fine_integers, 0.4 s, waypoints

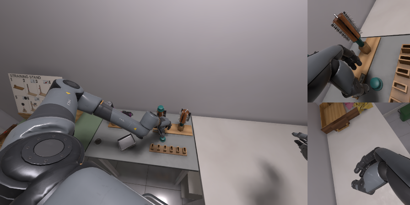R 576 -396 341, 79 31 -54, -8 -81 -58, 17, tips 17 30 124, 25 64 124, 6 63 124, -13 40 66. L 495 147 120, -1 0 -100, -94 34 1, 50, tips 17 -13 123, 27 -80 124, 6 -80 125, -13 -41 66. Base. Camera 124 37 756, 64 32 -70, 44 -90 0
57629,-39575,34090,-23293,4635,-11003,1722,1659,2981,12379,2505,6387,12427,560,6319,12440,-1309,4008,6642,49548,14741,12001,17990,-25658,-129,5013,1687,-1345,12323,2657,-8000,12448,560,-8016,12465,-1314,-4058,6649,0,0,0

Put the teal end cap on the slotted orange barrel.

57586,-39627,34068,-23286,4635,-11008,1735,1729,3005,12376,2487,6394,12425,560,6309,12438,-1321,3995,6612,49591,14725,10716,18006,-25643,-87,5000,1692,-1497,12323,2626,-8014,12447,560,-8019,12461,-1333,-4055,6659,7,0,-3
